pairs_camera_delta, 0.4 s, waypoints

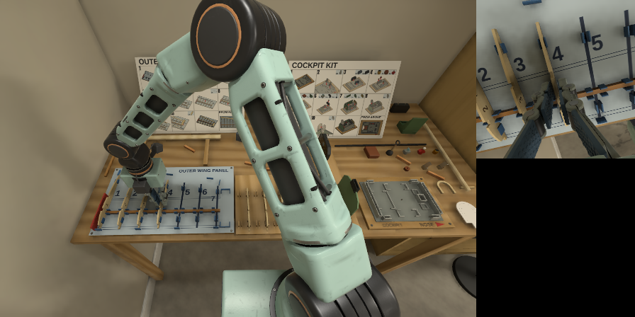R -250 133 712, 0 62 78, 100 -2 1, 11. Base. Head -1 52. Camera 1536, 0 -62 -78

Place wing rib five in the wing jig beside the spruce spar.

position x=+4 y=-12 z=-15
